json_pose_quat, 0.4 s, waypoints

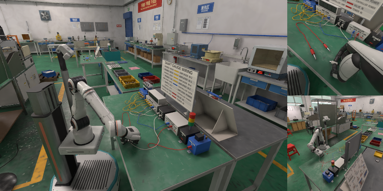R 456 -163 817, -18 23 -96, 79 61 0, 0, tips 25 51 153, 26 79 156, 9 62 96, -14 57 86, -30 57 77. Base. Camera 557 -963 1554, 1 91 -42, 100 -1 0
{"arm": {"position": [0.456, -0.163, 0.817], "rotation": [0.134, -0.437, -0.887, -0.066], "gripper": 0.000, "thumb": [0.025, 0.051, 0.153], "index": [0.026, 0.079, 0.156], "middle": [0.009, 0.062, 0.096], "ring": [-0.014, 0.057, 0.086], "little": [-0.030, 0.057, 0.077]}, "base": [0.000, 0.000, 0.000]}

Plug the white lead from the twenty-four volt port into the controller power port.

{"arm": {"position": [0.455, -0.163, 0.818], "rotation": [0.134, -0.441, -0.885, -0.066], "thumb": [0.026, 0.061, 0.150], "index": [0.028, 0.069, 0.151], "middle": [0.009, 0.063, 0.089], "ring": [-0.015, 0.058, 0.081], "little": [-0.030, 0.058, 0.073]}}
